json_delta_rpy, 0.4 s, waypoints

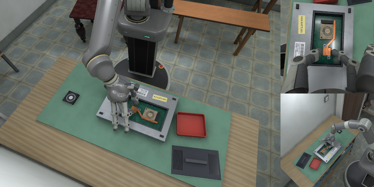R 592 144 66, 4 46 -89, 100 -7 1, 28, tips 0 -27 176, 30 122 159, 0 24 178, -30 123 159. Camera 932 271 793, -49 -14 -86, -29 96 1

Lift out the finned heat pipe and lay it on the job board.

{"arm": {"position": {"x": 0.1, "y": -0.1, "z": -6.0}, "rotation": {"roll": -0.5, "pitch": 0.0, "yaw": -0.5}, "grip": 0.15, "thumb": {"thumb_x": 0.0, "thumb_y": 5.0, "thumb_z": 0.0}, "index": {"index_x": 0.0, "index_y": 2.0, "index_z": -2.0}, "middle": {"middle_x": 0.0, "middle_y": -5.0, "middle_z": 0.0}, "ring": {"ring_x": 0.0, "ring_y": 2.0, "ring_z": -2.0}}}
